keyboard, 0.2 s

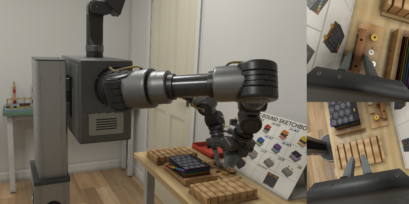R 293 416 1109, -17 91 39, 92 0 40, 20. L 340 522 1407, 17 91 -39, -92 0 -40, 36. Base. Camera 544, 1 17 99, 100 -3 0

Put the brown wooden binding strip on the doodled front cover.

-
